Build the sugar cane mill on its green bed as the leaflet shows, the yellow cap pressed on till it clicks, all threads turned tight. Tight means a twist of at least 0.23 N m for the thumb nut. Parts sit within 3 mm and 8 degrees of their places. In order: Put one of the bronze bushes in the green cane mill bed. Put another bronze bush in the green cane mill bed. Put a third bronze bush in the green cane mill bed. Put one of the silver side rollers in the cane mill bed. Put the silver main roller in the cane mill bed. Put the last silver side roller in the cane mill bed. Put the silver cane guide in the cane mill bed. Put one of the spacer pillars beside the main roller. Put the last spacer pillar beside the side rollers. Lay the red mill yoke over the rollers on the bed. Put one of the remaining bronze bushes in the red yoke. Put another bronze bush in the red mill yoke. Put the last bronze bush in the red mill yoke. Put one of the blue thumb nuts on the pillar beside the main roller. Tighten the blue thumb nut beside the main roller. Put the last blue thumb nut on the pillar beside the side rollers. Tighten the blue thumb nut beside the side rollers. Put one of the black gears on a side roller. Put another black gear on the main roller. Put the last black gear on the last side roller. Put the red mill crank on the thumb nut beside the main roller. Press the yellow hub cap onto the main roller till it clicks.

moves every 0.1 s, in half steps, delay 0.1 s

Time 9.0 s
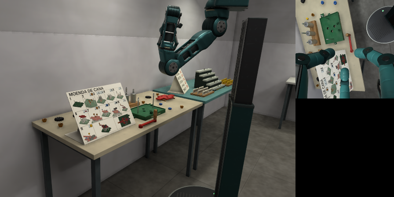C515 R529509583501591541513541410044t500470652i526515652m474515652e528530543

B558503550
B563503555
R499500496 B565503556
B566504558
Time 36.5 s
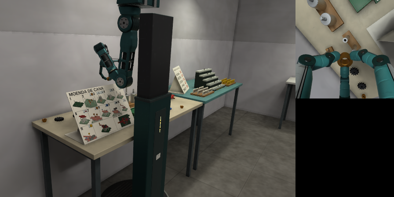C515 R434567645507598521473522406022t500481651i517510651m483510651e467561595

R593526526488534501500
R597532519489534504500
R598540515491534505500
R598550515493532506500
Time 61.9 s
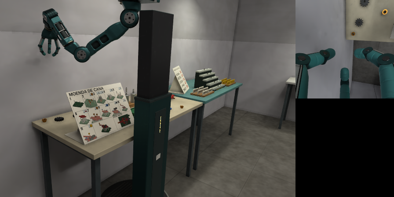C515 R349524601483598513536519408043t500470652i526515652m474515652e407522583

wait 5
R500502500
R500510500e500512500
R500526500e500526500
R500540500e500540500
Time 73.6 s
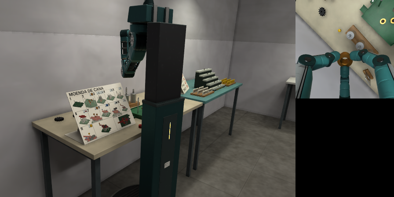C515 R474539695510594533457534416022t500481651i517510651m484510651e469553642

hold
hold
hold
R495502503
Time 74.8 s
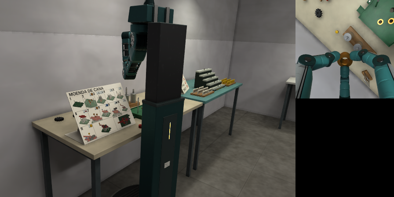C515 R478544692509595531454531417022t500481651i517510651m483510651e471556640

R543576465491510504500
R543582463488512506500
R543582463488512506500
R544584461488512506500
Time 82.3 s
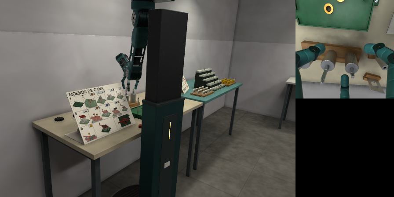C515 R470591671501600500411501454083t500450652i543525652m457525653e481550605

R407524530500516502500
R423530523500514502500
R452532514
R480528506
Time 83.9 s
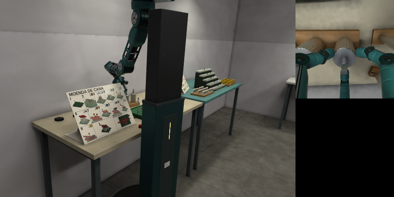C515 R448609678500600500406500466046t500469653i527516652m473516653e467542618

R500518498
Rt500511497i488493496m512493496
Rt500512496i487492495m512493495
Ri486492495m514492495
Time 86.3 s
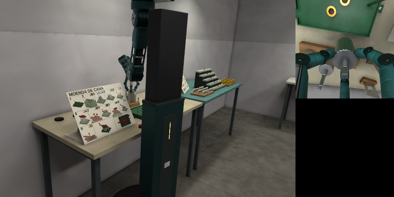C515 R473594670500600500416500446043t500470652i526515652m474515652e485552600

R593500470500492500500t500529485i467479478m533479479
R593502470502494498500t500530485i466478477m534479479
R593504470500496498500t500531484i465478476m534479477
R587504471500496498500i464477475m535478477
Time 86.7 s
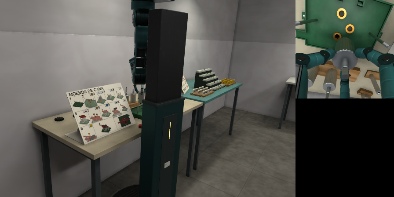C515 R496596663500600500420500440043t500471652i526515652m474515652e491554590

R576504474i464477475m535478477
R552508481i464477475m535478477
R529508490i464477475m535478477
R511504496i464477475m535478477
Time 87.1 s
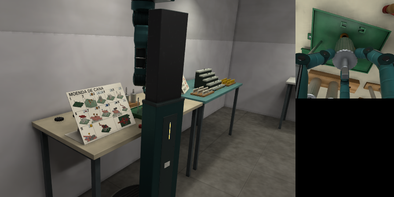C515 R512599658500600500421500439042t500471652i526515652m475515652e493555583

Ri465477475m535478477
Ri465477475m535478477
Ri465477475m534478477
Ri465477475m535478477
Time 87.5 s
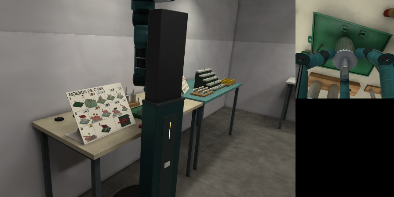C515 R513600658500600500421500439042t500471652i526515652m475515652e493555583

Ri465477475m535478477
R498500498i465477475m535478477
R498512498i465476475m535478477
R499524496i465476475m535478477
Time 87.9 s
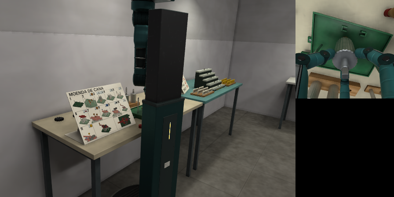C515 R513601658500600500421500439042t500471652i526515652m475515652e493555583

R500528498500500500500i465476475m535478477
R500526498i465476475m534478477
R500516500i465476475m534478477
R500506500i465476475m534478477
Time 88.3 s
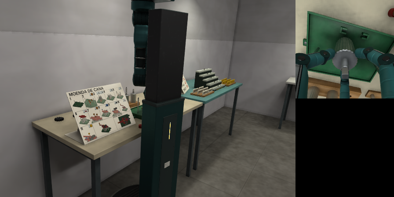C515 R513608658500600499421500439042t500471652i526515652m475515652e493555582

R500498500i465476475m534478477
Ri465476475m534478477
Ri465476475m534478477
Ri465476475m534478477
R498502498t500517493i480486490m519488491
R498500498t500499500i499500500m501500500
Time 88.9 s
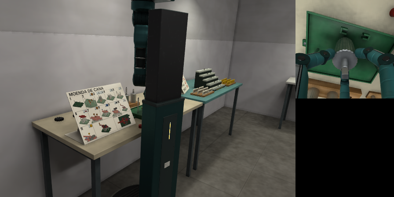C515 R513609658500600500421500439043t500471652i526515652m474515652e493555582

Ri501500500m499500500
R500500498t500499500i501501500m499501500
Rt500499500i501501500m499501500
Rt500498500i502501500m498501500
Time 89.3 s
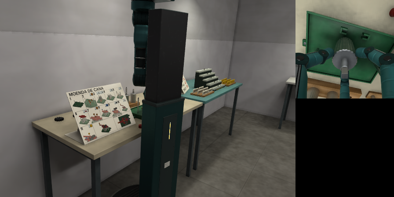C515 R513609658500600500421500439048t500468652i528516652m472516652e493555582

R498494500t500492500i506504500m493504500
R493482503500498500500
R479470510498494500500
R459460517498488500500t500499500
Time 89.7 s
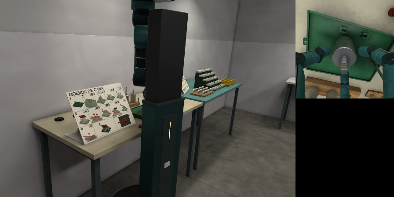C515 R512607658500600500422500438061t500460652i534519652m466519652e493555582

R440458527498482502500
R426462536498478502500
R420470545498476502500
R419480549500474502500
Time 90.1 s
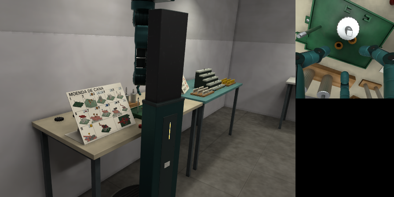C515 R499598664501600498431499428063t500460652i534520652m465520652e492555587

R420488553500474502500
R420494555500474502500
R421498558502476502500
R423504560502476502500
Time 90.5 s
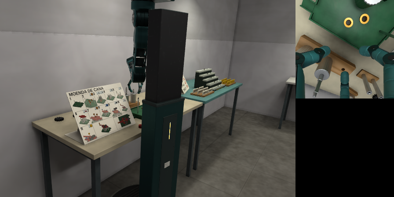C515 R481596676501600498446498416063t500460652i534520652m465520652e488553598

R426512561502476502500
R430520564504476501500
R440530556504480501500
R455542545504486501500
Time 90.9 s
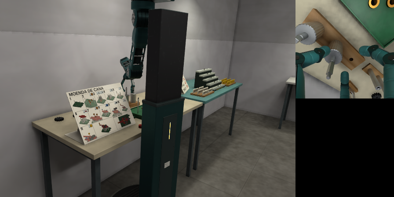C515 R468599687501600499459499409063t500460652i535520652m465520652e482549610

R473546527502492500500
R491544512
R500536502
R502526498
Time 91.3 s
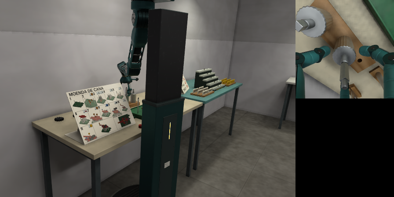C515 R461609694501600499466500406063t500460652i535520652m465520652e479545616

R502516498
hold
R500502500
hold
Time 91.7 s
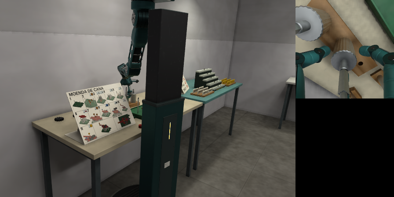C515 R461612694501600500466500406063t500460652i535520652m465520652e479545616

hold
R500500500502498502500t500505500i495497500m505497500
R500500502t500511500i490494500m509495500
Rt500512500i490494500m510494500
Rt500503499i496497499m504497499
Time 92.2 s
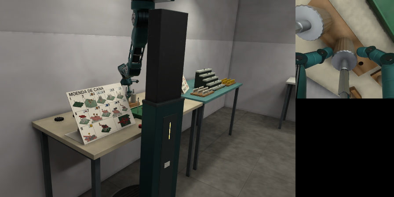C515 R461612694499600500467500406049t500467653i528516653m471517652e479546616

R500500500t500512495i484491493m515491494
Rt500524489i470483483m528484484
Rt500530485i463479476m534480478
hold
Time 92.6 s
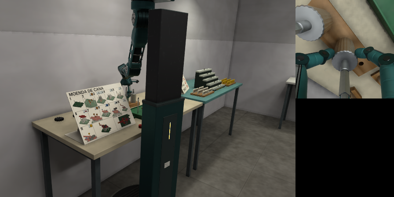C515 R461612694499600500467500406043t500470651i526515652m475514651e479546616

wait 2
R500490498
R500480498
R500460500
R502438500502498500500
R515416487502492500500
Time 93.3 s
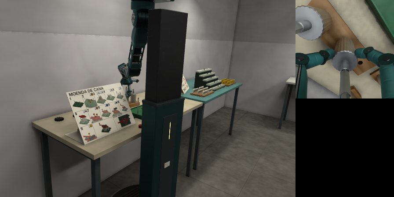C515 R461610694500600500466500406043t500470651i526515652m475514651e479546615

R532414468500490500500
R546430453500492498500
R556448443500494500500
R563464439500496500500
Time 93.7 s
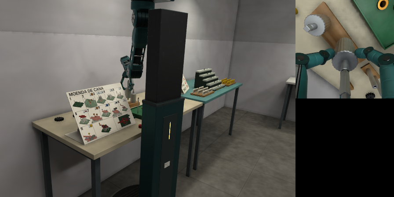C515 R467595689500600501472501404042t500470651i526515652m475514651e483549609

R566472437500496500500
R564480435
R565482433
R565486433
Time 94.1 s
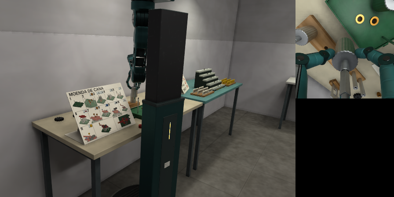C515 R479590677499600501474501403042t500470651i526515652m475514651e489553597

R564486435498502500500
R561490438498504500500
R556492443500506498500
R540500458500506498500
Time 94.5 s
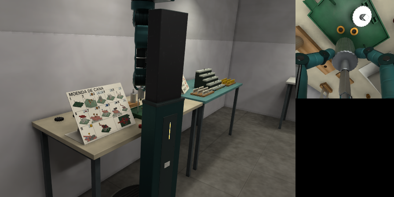C515 R494589662499600500473500404042t500470651i526515652m475514651e493555583

R524504477
R508502492
hold
R500494500
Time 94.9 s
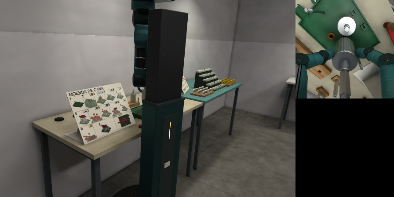C515 R500590656500600500471500404042t500470651i526515652m475514651e493555577

Ri464478476
hold
R500502498i464478476
R500514498500502500500i465478476m533482479
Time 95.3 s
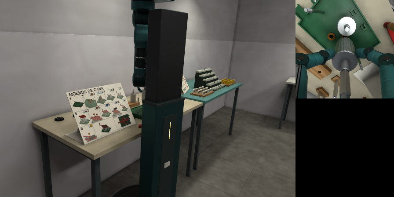C515 R500591656500600500471500404042t500470651i526515652m475514651e493555577

R500532498i465478476
R500544500i465478476
R500554500i465478476
R498554498500500502500i465478476m533482479
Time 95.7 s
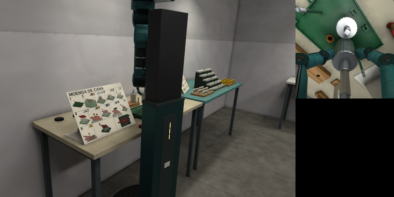C515 R500598656500600500470500405042t500470651i526515652m475514651e493555575

R498542498i465478476m533482479
R500526498i465478476m533482479
R500514500i465478476m533482479
R500508498i465478476m533482479
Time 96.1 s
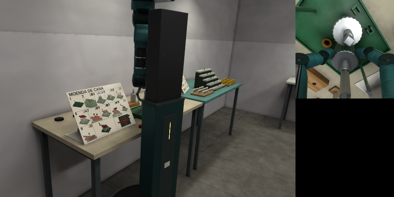C515 R500609656499600499470499405042t500470651i526515652m475514651e493555574

Ri465478476m533482479
Ri465478476m533482479
Ri465478476m533482479
Rt500528487i465478476m533482479
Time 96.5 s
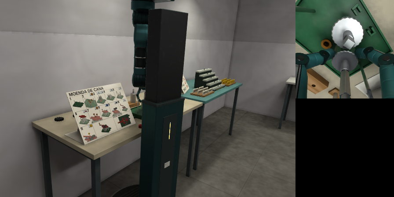C515 R500611656499600500470499405042t500470651i526515652m475514651e493555573

R500502500t500522491i472482484m526486486
Rt500508497i490493496m510495496
R500500498t500499500i500500501m500500501
Rt500499500i501500500m499500500
Rt500499500i501501500m499501500
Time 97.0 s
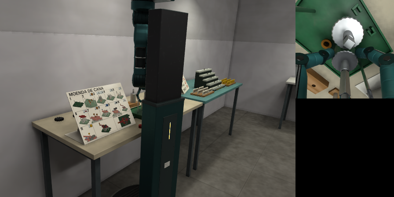C515 R500611656499600500470500405045t500469651i527516652m474515652e493555574

Rt500498499i501501499m499501499
R500498498t500494500i505503500m494503500
R502486500t500493501i506504500m492505500
R503470505498502498500t500495501m494504501
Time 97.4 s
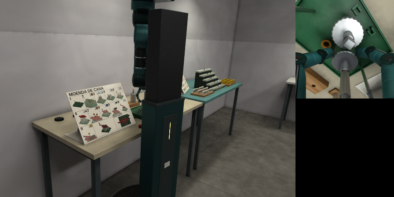C515 R500611656499600500470499405049t500466651i529517652m472516651e493555574

R505450513497506497500
R507434524496508499500
R509428539496508499500
R508432555494510499500
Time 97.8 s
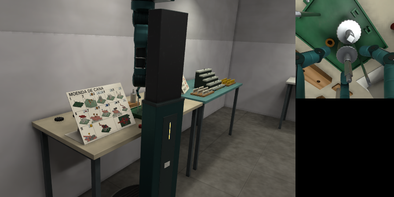C515 R501601659500600498466498406063t500460652i535520652m465520652e493555578

R496448573494510501500
R481468584496510501500
R468486587498508502500
R460500585498508502500
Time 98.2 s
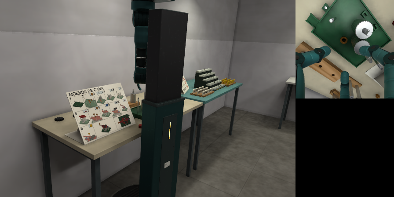C515 R500590673500600495460495409063t500460652i535520652m465520652e493553598

R454508584500506500500
R451514579504506501500
R448522574506506501500
R447528572506506499500
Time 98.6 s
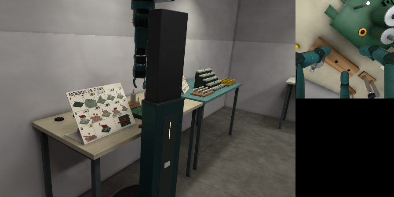C515 R491591691499600494455494411063t500460652i535520652m465520652e490548614

R445534569507506497500
R446542564507508497500
R458550550506506499500
R470556534506504499500
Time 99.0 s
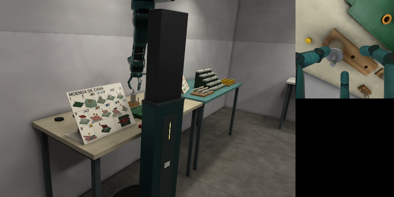C515 R479598705500600497451497413063t500460652i535520652m465520652e484540627

R484552517
R495544505
R500532500
R500520500
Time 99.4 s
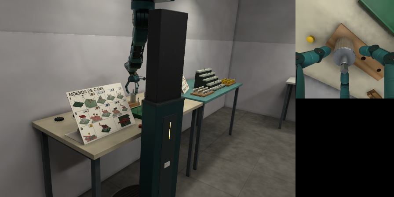C515 R475609710500600499449499414063t500460652i535520652m465520652e481536633

hold
R500504498
hold
hold
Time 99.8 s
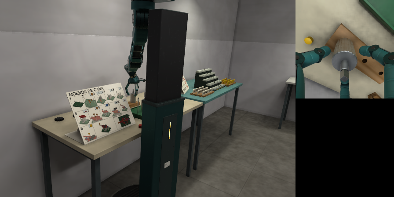C515 R475612710500600500449500414063t500460652i535520652m465520652e481535633

Rt500502500i498499500m502499500
R500498502500498500500t500508500i493496500m507496500
Rt500511500i490494500m510494500
Rt500510500i490494500m509495500
Rt500507498i491495497m510494497
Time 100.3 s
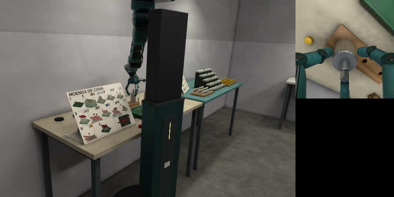C515 R475612710500600500450500413050t500468652i529517652m471517652e481535633

Rt500517492i478487489m523487488
Rt500528486i466480478m535480477
Rt500530485i465480477m536479476
hold
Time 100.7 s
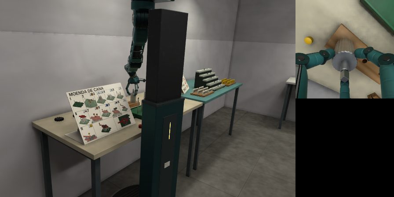C515 R475612710500600500450500413043t500470652i526515652m474515652e481535633

hold
R500492498
R500482498
R500462500
R500442502502504500500
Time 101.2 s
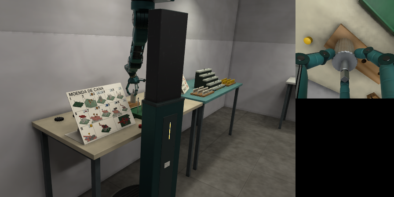C515 R475611710500600499450500413043t500470651i526515651m474515652e481536632

R503434495502516500500
R507430485502528500500
R514436476502534502500
R519446472502536502500
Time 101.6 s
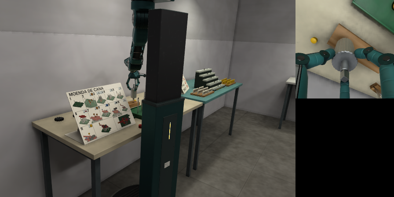C515 R476599708500600501438501421043t500470651i526515651m474515652e481538630

R525462463500536500500
R527466461502536500500
R529474455502536500500
R531478456502536500500
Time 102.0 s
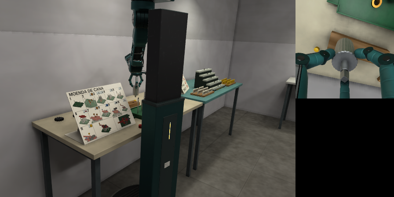C515 R481593702499600502422500438043t500470651i526515651m474515652e482541625

R529482455502536500500
R529484455502536500500
R529486455502536500500
R531488456500536500500
